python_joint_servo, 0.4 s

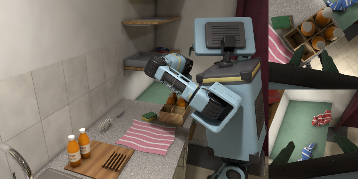R joints 18 121 11 109 87 -85 77, 407 -551 1284, 35 -50 -79, -82 -58 0, 110. L joints 129 5 -94 110 -81 75 -112, 334 -83 1129, 20 -15 -97, -60 -80 0, 49. Torso joints 492. Base. Camera -213 1161 1659, 56 -75 -36, -81 -59 -2
right.servo_j([0.320, 2.105, 0.193, 1.895, 1.526, -1.482, 1.336])
right.gripper.move(0.110)
left.servo_j([2.243, 0.088, -1.645, 1.922, -1.409, 1.301, -1.956])
left.gripper.move(0.049)
torso.move(0.492)
base.move(0.000, 0.000, 0.000)

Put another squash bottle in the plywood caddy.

right.servo_j([0.325, 2.105, 0.193, 1.895, 1.527, -1.484, 1.335])
left.servo_j([2.289, 0.334, -1.662, 2.073, -1.377, 1.332, -1.952])
